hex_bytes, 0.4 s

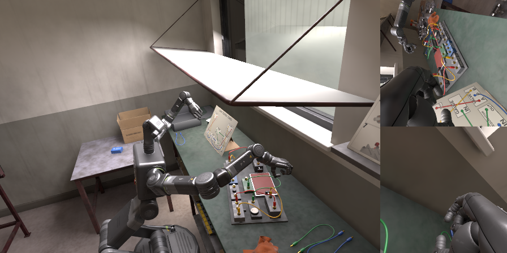R 386 822 1006, 22 97 -12, 98 -22 1, 13, tips 18 27 107, 17 67 108, 6 44 75, -10 40 66, -21 39 59. L -16 743 1699, 53 85 5, -9 0 100, 14, tips 17 -27 106, 17 -67 108, 6 -43 74, -10 -40 67, -21 -39 60. Base. Camera 1025, -6 42 90, 99 13 0

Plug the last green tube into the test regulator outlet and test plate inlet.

4A081197B8859B9CB1DBD8008008008008008008008008008008008008008008007FE7FC800800800800DAF800800800800800800800800800800800800800800800800800800
